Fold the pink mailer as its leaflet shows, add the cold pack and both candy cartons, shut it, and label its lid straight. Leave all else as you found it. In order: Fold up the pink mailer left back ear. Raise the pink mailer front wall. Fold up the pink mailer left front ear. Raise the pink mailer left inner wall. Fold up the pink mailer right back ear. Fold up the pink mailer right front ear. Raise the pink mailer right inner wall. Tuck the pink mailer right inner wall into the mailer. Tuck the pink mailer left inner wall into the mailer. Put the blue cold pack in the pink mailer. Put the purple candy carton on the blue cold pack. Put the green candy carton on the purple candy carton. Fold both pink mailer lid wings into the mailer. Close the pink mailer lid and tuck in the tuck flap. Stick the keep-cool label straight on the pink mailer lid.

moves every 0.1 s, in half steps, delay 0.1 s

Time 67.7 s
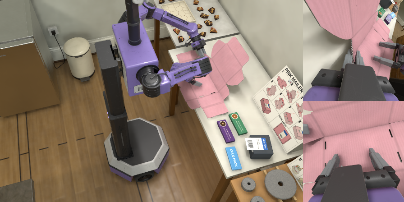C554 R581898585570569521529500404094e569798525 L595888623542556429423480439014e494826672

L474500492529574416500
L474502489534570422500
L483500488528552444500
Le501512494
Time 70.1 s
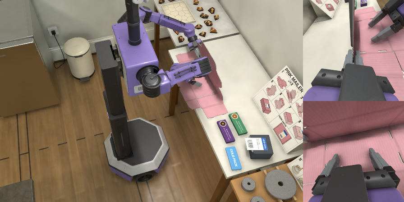C554 R581899585570568522529500404094e569799525 L589889622536549421408534479020e492830671

L489506496503506498490
L489508496508510484500
L489508496512510473497
L490508497514512469500
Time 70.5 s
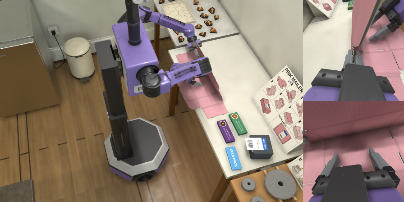C554 R581899586570568522529500404094e569799525 L587889621534550420408536483008e492830671

L490510497514512469500
L490510497516512471500
L490510497516510471500
L490510497514508472500
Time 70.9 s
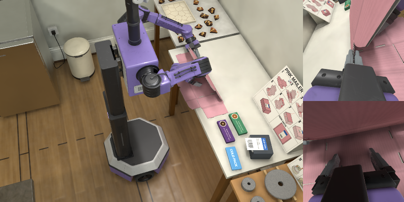C554 R581899586570568522529500404094e569799525 L586890621538550422415552491008e488830672

L490510497512506473505
L493508498511506474500
L494506499509504478496
L494506499507504480500
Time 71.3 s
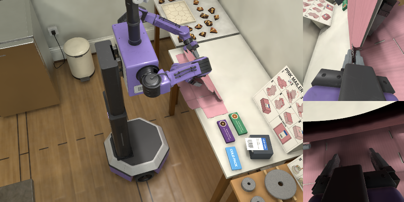C554 R581899586570568522529500404094e569799525 L584891620544549425424565498014e485831673

L494508499505502484500
L494508499505502486500
L497506500503502490500
hold
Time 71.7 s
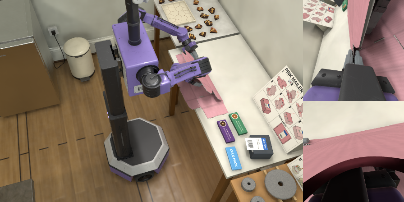C554 R581899586570568522529500404094e569799525 L583892620548547426430572500010e482832673

hold
hold
L504500502494500515500
L510496503487496530500e522496499
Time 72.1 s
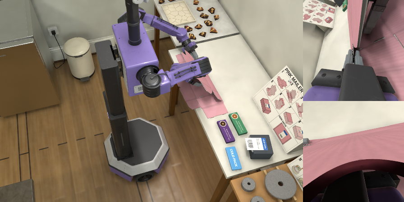C554 R581899586570568522529500404094e569799525 L583892620549547426431572500010e481832673

L516492505479492546500e535492496
L520490507475488556505e544490495
L527488510471482564500e550488493
L530490510470478570500
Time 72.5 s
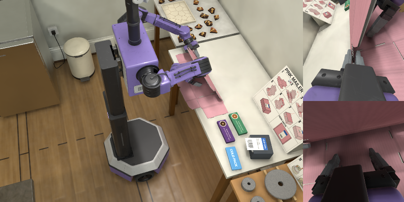C554 R581899586570568522529500404094e569799525 L585890621541549423416554489015e485831673

L531492512473474575500
L532496513477476577500
L534500515485478581500
L532504513493484580504
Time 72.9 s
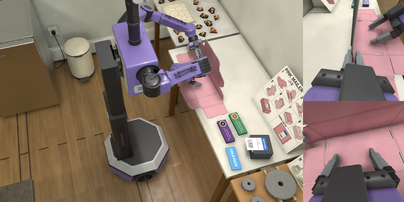C554 R581899586570568522529500404094e569799525 L589889622531551420405513472014e494829671

L531512512504488579500
L526520508513494570518
L510524510516502538500
L494524515517510502509e506500495
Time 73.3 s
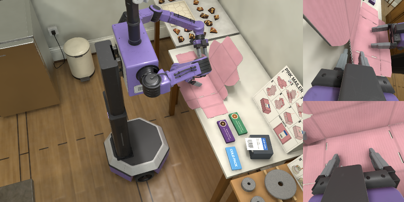C554 R581899586570568522529500404094e569799525 L594891624512562422410473465036e509825665

L479518518517516480500
L473508518518518474500
L472496509522514483500
L472486499525508494500
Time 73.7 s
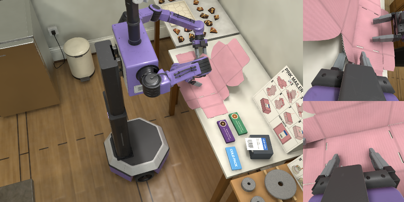C554 R581899586570568522529500404094e569799525 L590893627511568428406484471045e508824666

L474480485528504501500
L476478475531504504500
L480478467531504504500
L486480461531504504500
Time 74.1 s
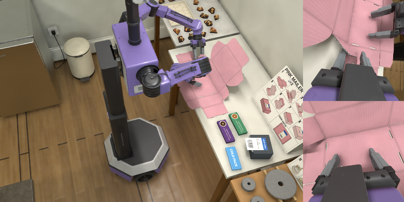C554 R581899586570568522529500404094e569799525 L585890624509579439405489471045e504818671

L493484458526504505500
L500488453524504505500
L507494450e529492486
L514498452510502503500e527502482
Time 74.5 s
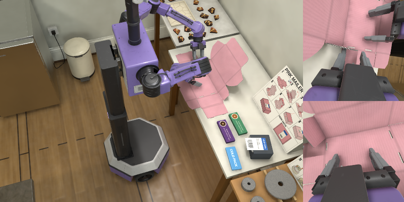C554 R581899586570568522529500404094e569799525 L584887617506588452405491471045e506813672

L520504453
L526508458
L531516462
L538520467
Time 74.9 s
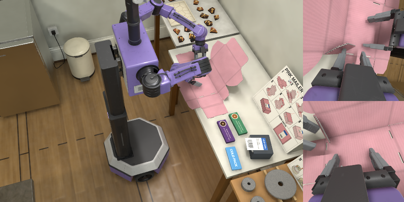C554 R581899586570568522529500404094e569799525 L586887610505589455405491471045e510813669

L538522477
L534520482
L523516490
L514510495
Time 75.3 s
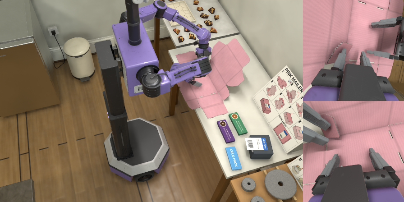C554 R581899586570568522529500404094e569799525 L592890606505589454404491472045e516815664

hold
hold
hold
L498500504
L492496509
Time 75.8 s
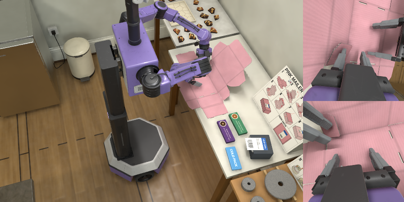C554 R581899586570568522529500404094e569799525 L592890605505589454404491472045e517815663

L476486521
L462480536
L458482554497500500500
R502520496 L465490566494500499496e445494541
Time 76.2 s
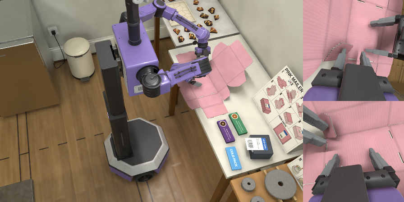C554 R581899586570568522529500404094e569799525 L589888608506589455404492472045e514814666

R502510496 L478500574489498498500e445506533
R501500494498500507500 L486506575486498495478
R503492488496500515500 L479502566500498490500
R507484480494500525500 L465492551519498486481
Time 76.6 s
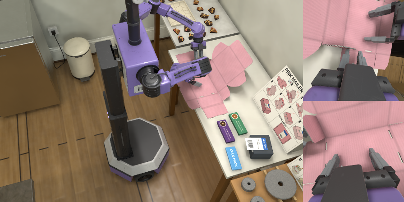C554 R581899585570569521529500404094e569798525 L584887619507587451405492471019e505813672

R510478470489500538500 L447486529532490483500
R510480463484500549496e522448436 L438486511532478483500
R517488460480500560500e522458426 L429496488521458482500
R525494459479500568496e519472426 L422506469507440480500
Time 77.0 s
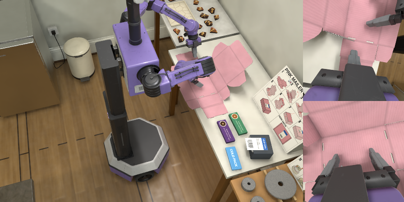C554 R582896581557581517529500404090e572791518 L577886625517591462406504466000e495809678

R531498462478500574500e517496432 L414518452494424479500
R531498464479500576500e516520441 L410522440486414478500e414528512
R524510469483500565500 L408522434480408477500e427542502
R518526477489500548500 L408520434479408476500e444556492
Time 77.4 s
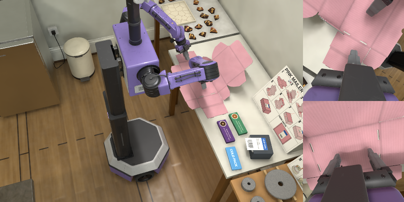C554 R587896575522597505529499404086e575789507 L564888620539589475426514434000e481808682

R508532484493500530500 L428514447483422478500e466550491
R504524492 L450508463487444482500e481540492
R500514497 L468504477492462489500
R500510500 L474506482494472492500
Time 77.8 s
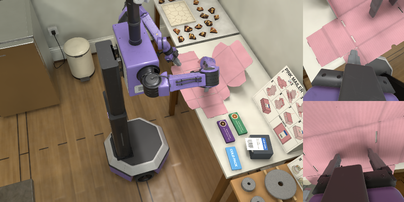C554 R589899571500600500529500404086e576796504 L551891610557581488464513408000e474817681

R501508502 L475506484495476494500
R500508500 L475506484495476494500
R500508500 L476506481494476495500e513522490
R500510500 L476506481494476495500e551500495
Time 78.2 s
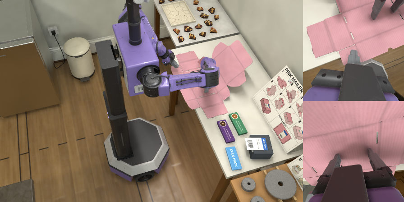C554 R589901572499600500529500404086e576797505 L546891607562578496480510403000e474822679

R500510500 L470508477492472493500e606476491
R500510500 L466510481494466492500e624478482
R500514500 L460514480494460489500e600512470
R500518500 L457516479494456489500
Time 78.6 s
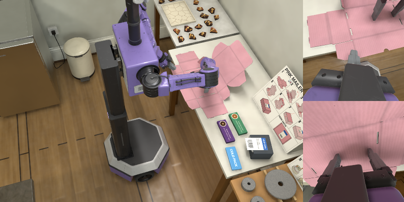C554 R589902572500600500529500404086e576798505 L541893603566575503497507400000e490820677

R500520500 L457524472493454490500
L461538464491456492500
L476552465492464493500
L495560466495478494500
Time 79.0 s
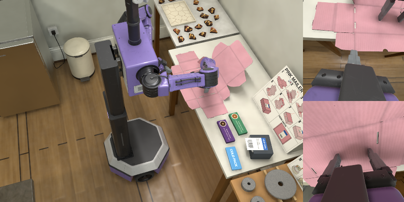C554 R589902572500600500529500404086e576798505 L534896599568572515519503402000e493830671

L509554476
L512542483
L511528492
hold
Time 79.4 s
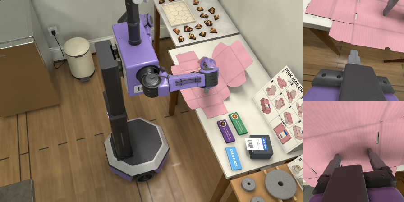C554 R589902572500600500529500404086e576798505 L534904595568570520528500404000e494840663

hold
L503502500
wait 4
L504500502
L504498502
hold
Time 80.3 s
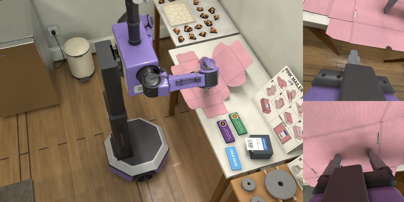C554 R589902572500600500529500404086e576798505 L534906594568570520528500404000e495840662

hold
hold
hold
L524502505498498501500
L543498511498496501500
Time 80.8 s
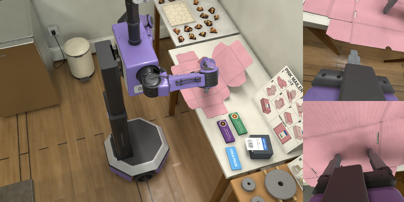C554 R589902572500600500529500404086e576798505 L534906594568570520528500404000e495840663

L554490512
L551480512
L537468510
R499520498 L532456509
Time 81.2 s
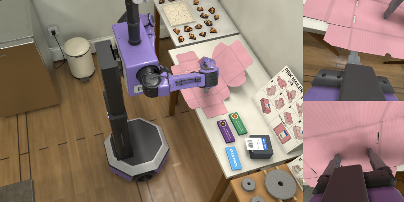C554 R589902572500600500529500404086e576798505 L540905595567571521530500405000e497838663

L529450508
L533448508
L540450510
L547456513
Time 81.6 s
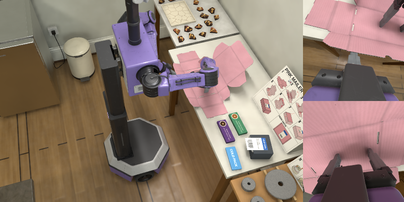C554 R589902572500600500528500404086e576798505 L544898597567571521530500405000e498835665

L554462515e508478511
L558472517
L562480519
L562488519
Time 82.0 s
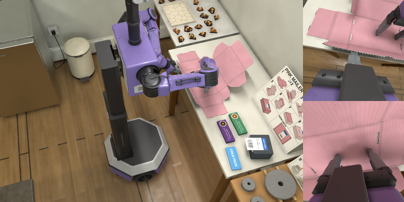C554 R589902572500600500528500404086e576798505 L551891598567571521530500404000e500831667

L560498520
L559506519
L553514518
L546520515
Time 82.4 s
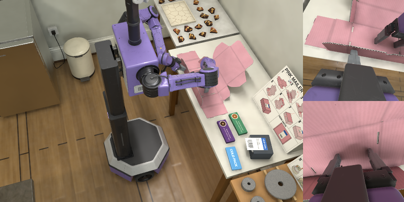C554 R589902572500600500528500404086e576798505 L560890601567571521530500404000e502828668

L537520512
L527518510
L509508506
L494498502501498502500
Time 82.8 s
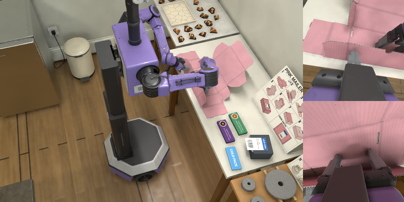C554 R589902572500600500528500404086e576798505 L566892603568571520529500404000e504827667

L470488497501498504500
L451484494497498510500
L430490500489502518500e460488527
L417502509480506530500e441470544
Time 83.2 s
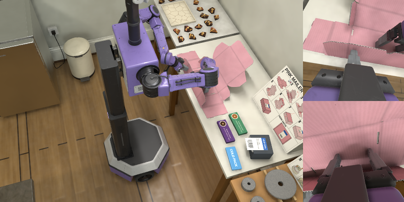C554 R589902572500600500528500404086e576798505 L562891602566572521530500405000e503827668

L407520522464512539500e408444564
L404532532452516546500e384424569
L425534533443520545500e375418563
L452528533440522540500
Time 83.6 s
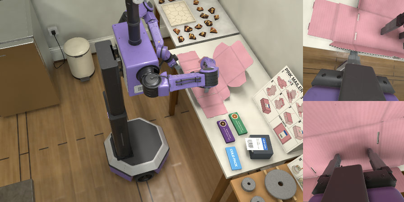C554 R589902572500600500528500404086e576798505 L548893605553585505526490404000e491820676

L484516532444520532500
L508504537451516524500
L534488539465508516500
L551478539478504511500
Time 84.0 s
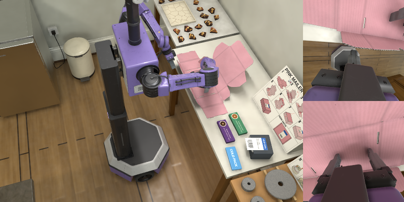C554 R589902572500600500528500404086e576798505 L542896610533590473520466408000e476809682

L546480528
hold
hold
hold
